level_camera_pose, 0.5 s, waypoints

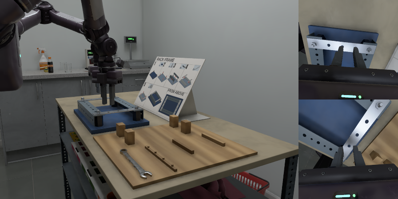R -161 200 929, 0 100 0, 91 0 -42, 24. L -241 200 1205, 0 100 0, 88 0 48, 24. Base. Camera 309, 0 20 98, 100 1 0
R460550482500600500591500458024 L440550551500600500588500548024 B500500500

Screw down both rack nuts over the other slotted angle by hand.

R452552478500600500588500547024 L426551544500600500505500600024
